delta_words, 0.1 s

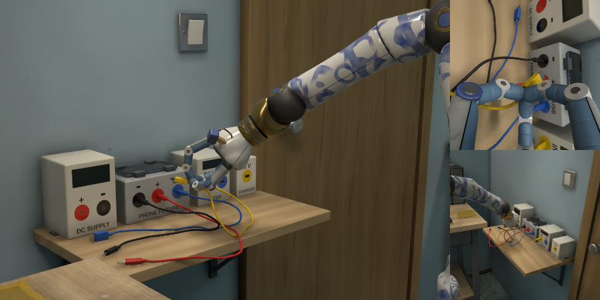R -70 299 1150, -76 65 10, -20 -38 90, 1, tips 0 -9 133, 5 3 131, -8 6 133. Base. Camera 398, 0 20 98, 100 0 0

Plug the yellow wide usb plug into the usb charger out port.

R right 33 down 1 away 30 cw 10 tipright 1 close 1t500507495i493495494m509493493 B500500500
